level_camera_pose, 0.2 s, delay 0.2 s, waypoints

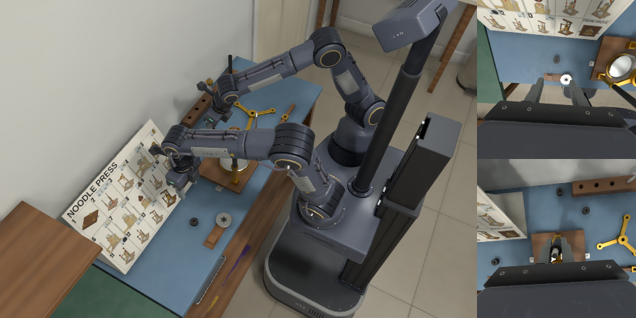R -102 1085 946, -30 94 17, 48 0 88, 16. L -163 1042 654, 0 100 0, 49 0 87, 51. Base. Camera 2077, -1 81 59, 100 1 0
R475771487470594517548500588016 L459761414500600500549500587051 B500500500

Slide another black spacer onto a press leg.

R474771486470594517548500588037 L459761414500600500548500588051
